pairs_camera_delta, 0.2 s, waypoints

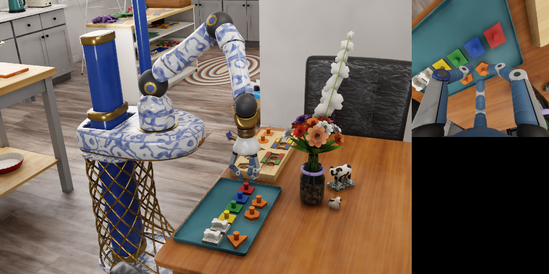R 141 128 1565, 6 91 42, 99 -10 8, 29, tips 0 -23 147, 20 11 146, -19 11 147. Base. Camera 1604, -6 -91 -41

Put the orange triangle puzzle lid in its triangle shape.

position x=-15 y=+28 z=-60 rotation rx=-0.2 ry=+4.8 rz=+2.2 thumb thumb_x=+0 thumb_y=+0 thumb_z=+0 index index_x=+0 index_y=+0 index_z=+0 middle middle_x=+0 middle_y=+0 middle_z=+0 | base forward=+0 left=+0 turn_left=+0.0
